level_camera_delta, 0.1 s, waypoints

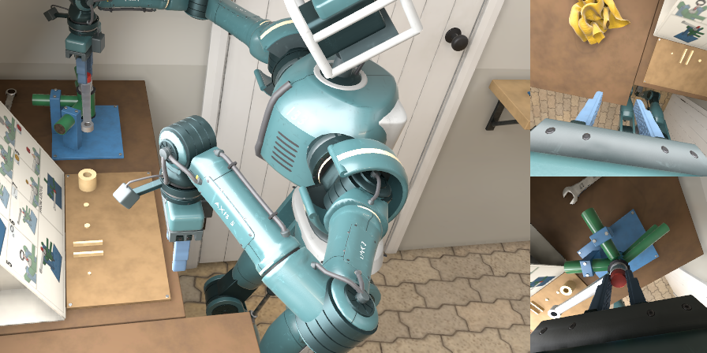R -297 875 1326, 1 100 1, 14 -1 99, 25. L -20 745 684, 0 100 0, -23 0 97, 56. Base. Camera 1040, 10 64 76, 99 -16 0

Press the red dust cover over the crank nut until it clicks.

R501498500500500500475 L500500500500500500500 B501501500
